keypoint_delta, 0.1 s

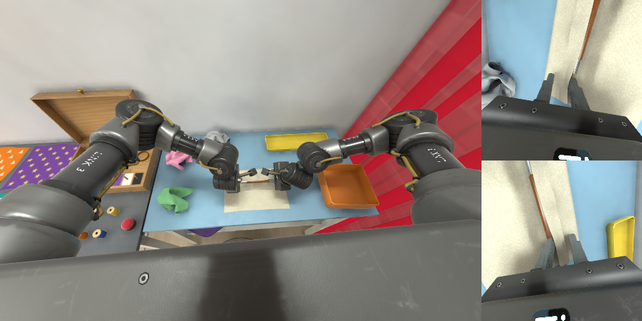R 143 651 338, -21 87 45, -5 -47 88, 30. L -18 651 329, 14 87 47, 5 46 -89, 30. Base. Head -5 57. Camera 688, 0 84 54, 100 0 0

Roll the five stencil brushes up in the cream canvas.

R502492496501504494500497506 L499492496501504494500497506 B500500500 E501500
